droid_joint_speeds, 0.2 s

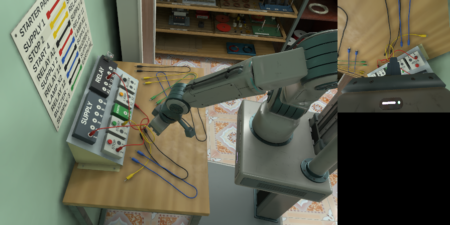R joints -79 33 -65 128 35 26 18, 472 135 961, 32 -14 -94, 43 90 1, 0. Torso joints 535. Base. Camera 366 653 1692, 9 -63 -77, -98 -20 6

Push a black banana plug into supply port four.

[0.00, 0.28, 0.46, 0.51, 0.48, -0.93, 0.26, 1.00, 0.000, 0.000, 0.000, 0.00]
